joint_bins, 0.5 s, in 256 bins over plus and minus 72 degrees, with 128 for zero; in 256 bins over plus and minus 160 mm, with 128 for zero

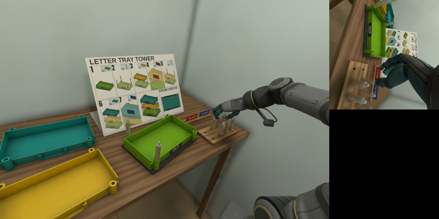R joints 44 -22 -11 124 42 55 -118, 329 -218 125, 30 -42 -85, 82 57 1, 24, tips 12 21 105, 20 58 105, 5 57 105. Torso joints 326. Camera 172 360 450, 52 -68 -51, -75 -66 12

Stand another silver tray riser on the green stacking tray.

129 132 125 129 130 124 124 76 128 128 128 128 128 128 128 128 128 128
